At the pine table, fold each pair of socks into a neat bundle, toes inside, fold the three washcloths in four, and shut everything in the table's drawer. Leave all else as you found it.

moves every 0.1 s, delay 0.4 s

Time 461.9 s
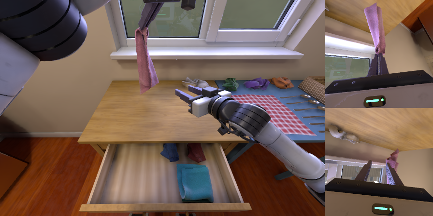C545 R521571348460531586409500458054e607585260 L480520376449565556426500433005e464501289 E500545

hold
hold
hold
hold
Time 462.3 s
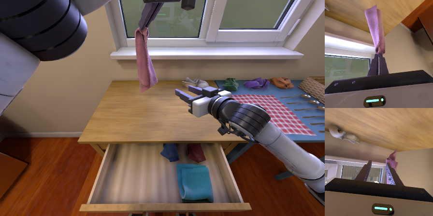C545 R521571348460531586409500458054e607585260 L480520376449565556426500433005e464501289 E500545

hold
hold
hold
hold
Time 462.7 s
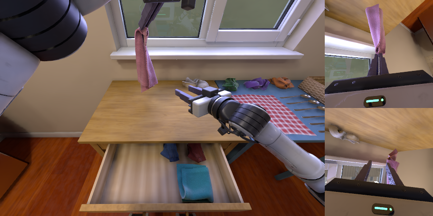C545 R521571348460531586409500458054e607585260 L480520376449565556426500433005e464501289 E500545

hold
hold
hold
hold
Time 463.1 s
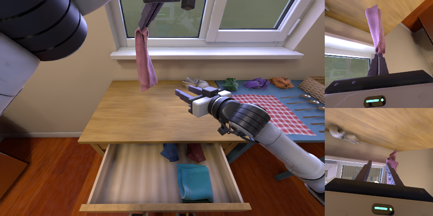C545 R521571348460531586409500458054e607585260 L480520376449565556426500433005e464501289 E500545

hold
hold
hold
hold
